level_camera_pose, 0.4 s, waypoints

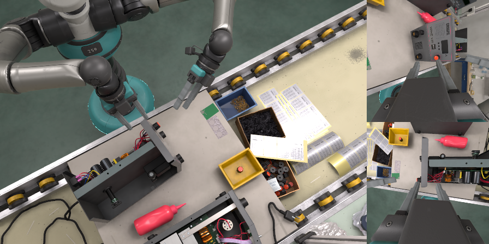R -134 826 305, 28 94 -18, -84 15 -53, 44. L -4 895 384, -50 62 -60, -54 -77 -35, 44. Camera 1179, 0 94 34, 100 0 0
R466707326528594482416515447044 L499724346450562440446423465044

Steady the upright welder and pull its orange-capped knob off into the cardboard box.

R469708327535591479420518443044 L487731339446522419480403487044
